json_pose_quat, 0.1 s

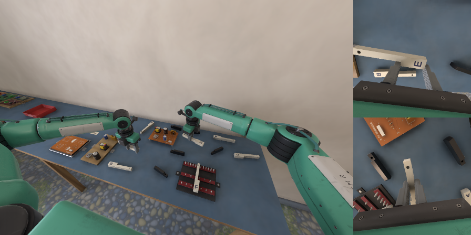R 635 86 90, 1 0 -100, 95 -32 1, 12. L 460 374 91, -1 0 -100, -10 -99 1, 49. Base. Camera 138 27 622, 76 22 -61, 28 -96 0
{"right": {"position": [0.635, 0.086, 0.090], "rotation": [0.001, 0.812, 0.583, 0.004], "gripper": 0.012}, "left": {"position": [0.460, 0.374, 0.091], "rotation": [0.003, 0.999, -0.052, -0.004], "gripper": 0.049}, "base": [0.000, 0.000, 0.000]}

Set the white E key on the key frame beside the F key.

{"right": {"position": [0.640, 0.082, 0.096], "rotation": [0.001, 0.889, 0.457, 0.003], "gripper": 0.000}, "left": {"position": [0.456, 0.344, 0.099], "rotation": [0.003, 0.993, -0.117, -0.004], "gripper": 0.039}}
